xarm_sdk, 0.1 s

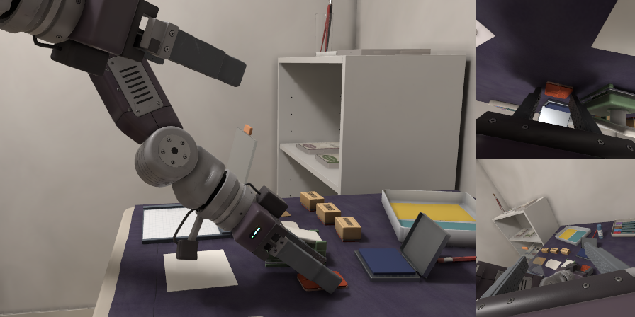R 476 -109 298, 72 62 -30, 60 -78 -18, 110. L 649 -31 17, 78 0 -63, 0 100 0, 54. Camera 454 -614 297, 14 97 -20, 99 -14 -1
right.set_servo_cartesian([475.9, -109.2, 298.2, -149.7, -69.5, 9.0])
right.set_gripper_position(850)
left.set_servo_cartesian([648.5, -30.7, 17.0, 179.8, 51.1, 179.9])
left.set_gripper_position(414)

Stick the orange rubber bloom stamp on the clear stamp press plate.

right.set_servo_cartesian([476.0, -109.2, 298.0, -149.8, -69.5, 9.1])
left.set_servo_cartesian([648.2, -31.2, 17.1, 179.9, 51.1, 180.0])
left.set_gripper_position(105)
